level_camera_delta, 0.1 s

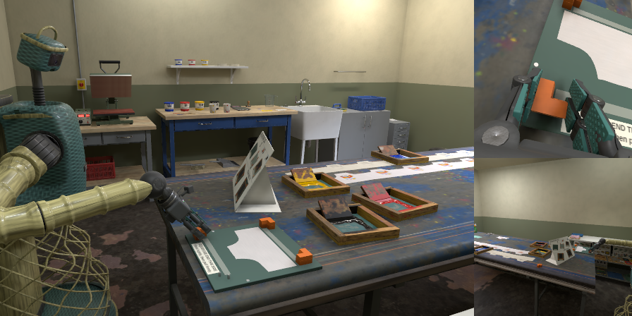R -118 548 1123, 62 75 23, 36 -2 -93, 43. Base. Camera 597, 0 26 97, 100 -1 0

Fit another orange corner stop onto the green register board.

R500506500500500500490 B500500500
